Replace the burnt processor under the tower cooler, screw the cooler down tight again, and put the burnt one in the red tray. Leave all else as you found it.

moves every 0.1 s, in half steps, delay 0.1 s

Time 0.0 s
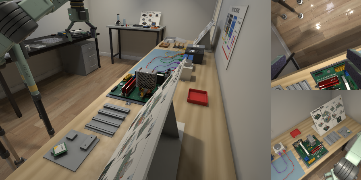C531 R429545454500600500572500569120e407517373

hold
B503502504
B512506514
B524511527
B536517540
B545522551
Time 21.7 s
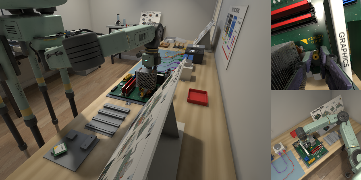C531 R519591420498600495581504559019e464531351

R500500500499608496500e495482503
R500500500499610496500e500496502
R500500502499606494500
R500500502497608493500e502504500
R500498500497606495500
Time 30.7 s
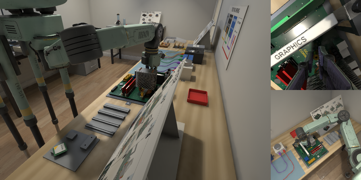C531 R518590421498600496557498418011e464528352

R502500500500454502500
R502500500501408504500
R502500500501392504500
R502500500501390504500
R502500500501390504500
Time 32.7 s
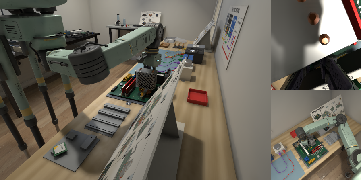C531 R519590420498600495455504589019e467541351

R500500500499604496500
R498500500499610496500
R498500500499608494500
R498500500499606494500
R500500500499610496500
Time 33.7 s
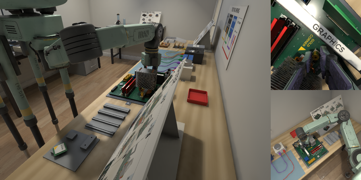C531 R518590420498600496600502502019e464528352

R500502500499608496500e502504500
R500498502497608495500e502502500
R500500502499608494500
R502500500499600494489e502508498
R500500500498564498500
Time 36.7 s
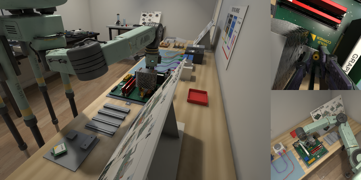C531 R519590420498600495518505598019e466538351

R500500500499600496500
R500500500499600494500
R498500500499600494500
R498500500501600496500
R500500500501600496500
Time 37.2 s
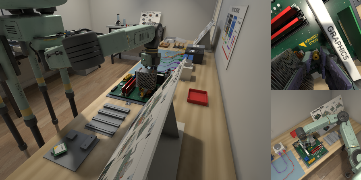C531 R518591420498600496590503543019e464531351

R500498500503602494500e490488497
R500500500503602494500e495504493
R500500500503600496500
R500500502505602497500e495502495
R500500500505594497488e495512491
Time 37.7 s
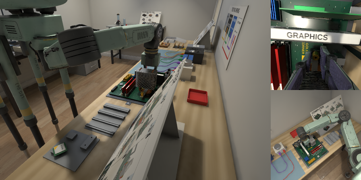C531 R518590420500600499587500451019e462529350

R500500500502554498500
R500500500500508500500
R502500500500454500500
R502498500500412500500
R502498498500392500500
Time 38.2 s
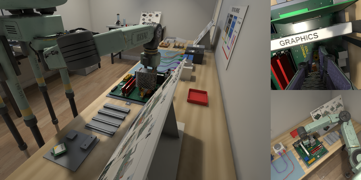C531 R518591420500600500592500460011e463533349

R502496498500390500500
R500496500500388500500
R500498500500398500500
R500498500500438500500
R500498500498476500500
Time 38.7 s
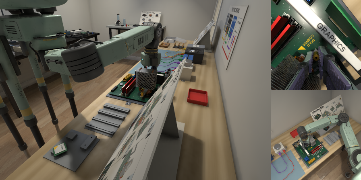C531 R518590420500600500589500545011e464539348

hold
R500500500500500500500
R500498500
R500488500
R500472500
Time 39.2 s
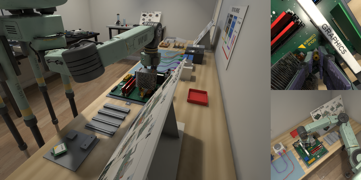C531 R518589420500600500588500547011e464539348

R500450500
R500432500
R500416500
R500406500
R500416500
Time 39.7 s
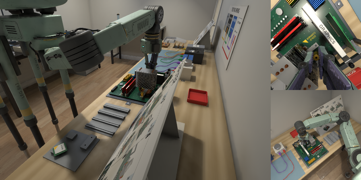C531 R518569420500600500588500547011e464529351

R498438500500502500500
R489464494500506500500
R474486486500510502500
R451494473500520500500
R430498464500528500500
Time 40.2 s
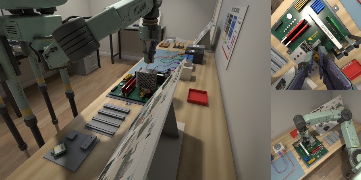C531 R513560417500600500592500539011e459524349

R415500458500532500500
R409506455500534502500
R413524455500536502500
R417544458500538502500
R425560461501536504500
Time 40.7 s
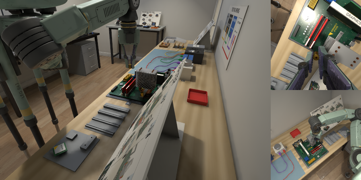C531 R487566405501600499600499505011e436525336

R428568464502536502500
R432570464500536502500
R432572464500536502500
R443576472502536500500
R460578480500532500500
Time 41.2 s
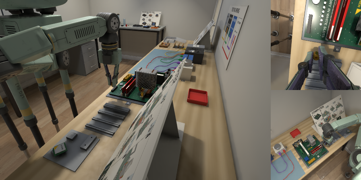C531 R472584397500600500597500474011e414534328

R477576489500524500500
R492566497500514500500
R500546500
R502526500500502500513
R500512500
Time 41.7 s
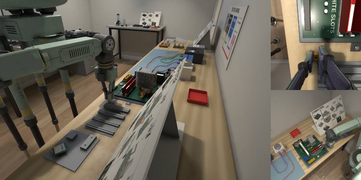C531 R469599395500600500593500462011e411539326

hold
hold
hold
hold
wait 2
R500482500
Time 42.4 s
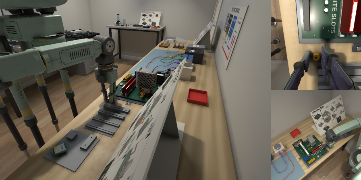C531 R469600395500600500593500462024e411540326

R500462500500506500497
R500450500500528500500
R502448500500554500500
R512456500500570500500
R524472499502574500500e504458515
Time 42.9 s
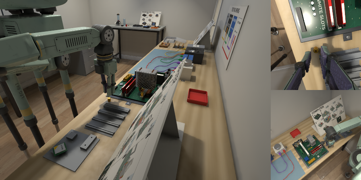C531 R470588395501600500574500433021e408529329

R535484499502578500500e523488505
R540490500502578500500e532496503
R542492500502578500500e534502501
R544492500502578500500e534498505
R544494500502578500500e536506503
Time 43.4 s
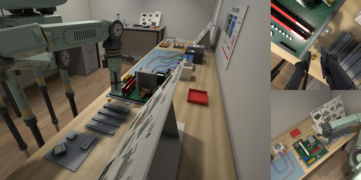C531 R481584395500600502511502401021e416527330

R544496500502578500500e531494506
R544498500502578500500e534502505
R544498500502578500500e533500507
R545498498502578500500e531498508
R545496498502578500500e531504506
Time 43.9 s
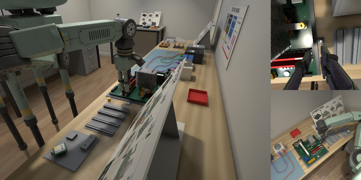C531 R493584395501600503440503420021e426527332

R544498500502576500500e531500508
R546500501502578502500e537510507
R546498501502578502500e535506509
R542502500502576502500e526490514
R535512499502562500500e516484512
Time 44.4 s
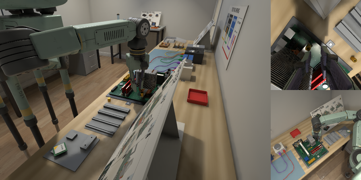C531 R505583395501600504402502479021e435527335

R526524500502544500500e515494508
R514532502500524500500e512506502
R504532503500508500479e506510499
R500522502
hold
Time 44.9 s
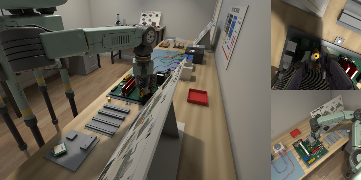C531 R509590395502600505400501500016e437528335

R500500500
hold
hold
hold
hold
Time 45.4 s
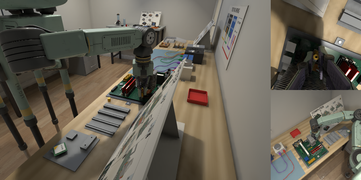C531 R509591395502600504400502500010e437528335

hold
hold
R500498500498452498500
R500498500499404496500
R500498500499388494500
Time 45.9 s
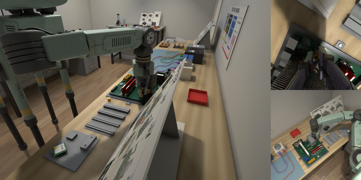C531 R509591395501600504406502466010e438531335

R500498500499388494500
R500500500499388494500
R500500500499388492500e505544491
R498500500499390492500
R500500500499390494500
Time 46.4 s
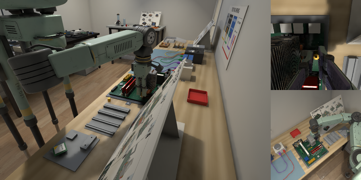C531 R508591395502600504493504400010e441541333

R500500500499390494500
R500500500499390494500
R500500500499390494500
R500500500499392494500e498510498
R500500498499388494500e494500497
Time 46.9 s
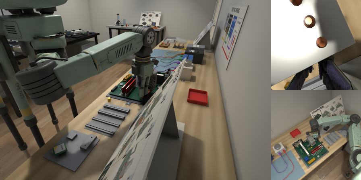C531 R508590395501600504576502436010e442547332

R500500498499390494500
R500500498499390494500e498510498
R500500500499398494510e494488499
R500500500499436496509
R500500500498488498500
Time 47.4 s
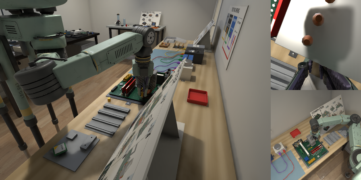C531 R508590395502600504598498519018e442546332

R500500500500544500500
R500500500502586502500
R500500500503602505500
R500500502503608505500
R500500500503606505500
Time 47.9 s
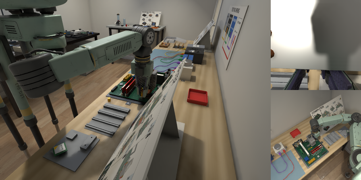C531 R508591395502600504586500449019e440540333

R500500500501608504500
R500498500501606504500
R500498500503608505500
R500500500503606505500
R502500500501606504500
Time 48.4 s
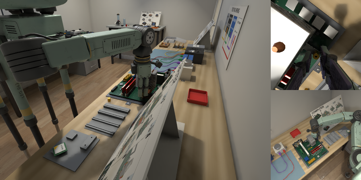C531 R508590395502600504503504400019e438531335

R502500500501608504500e500492502
R502500500503608505500
R500500500503608505500e500508498
R500500500501608504500e500502500
R500500500501608504500e502502500
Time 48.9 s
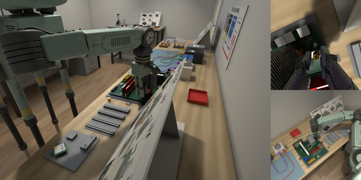C531 R509591395502600504417504444019e437529335

R500500498501600504489e500504498
R500500500502558502500
R500500500502512500500
R500500500500456498500
R500500500498414498500
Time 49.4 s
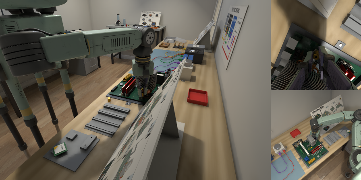C531 R509590395502600505406504466011e438531334

R500500500497394495500
R500500500497394493497e509538493
R500500500499392494497
R500500500499394496497
R500500500499392496497
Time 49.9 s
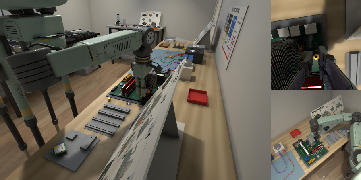C531 R509590395502600504469505405011e440540333

R500500500499392494500
R500500500499392494500
R500500500499392494500
R500500500499392496500
R500500498499392494500e500504500
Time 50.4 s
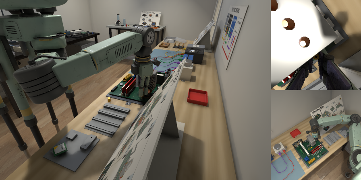C531 R508590395501600504563503423010e442547332

R500500498499392494500
R500500500497392493500
R500500500497394493500e496492499
R500500500499400496508e492480499
R500500500498440498500
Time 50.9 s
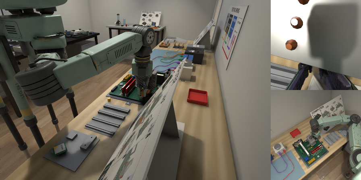C531 R508590395502600504599498511011e442546332

R500500500500488498500
R500500500502544500500
R500500500501586504500
R500500500501604504500
R500500500501608504500
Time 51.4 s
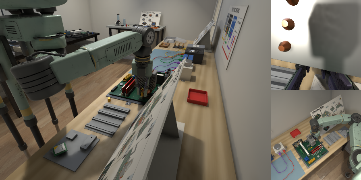C531 R508590395502600504591500458019e441542333

R500500500503606505500
R500500500503606505500
R500500500501606504500
R500500500501608504500
R500500500503608505500
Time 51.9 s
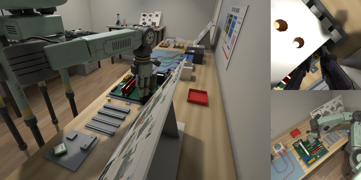C531 R508591395502600504523503403019e438532334

R502498500503608505500
R502498500503610505500e498492502
R502500500501608504500e500502498
R500502500501606504500e500504498
R500500500501606504500e500502500
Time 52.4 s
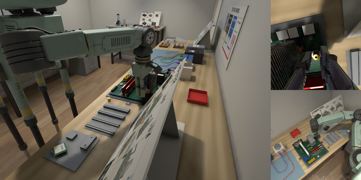C531 R509591395502600504429504430019e437529335

R500500500503606505500e500496502
R500500498503600505489e500506498
R500500500502560502500
R500500500
hold
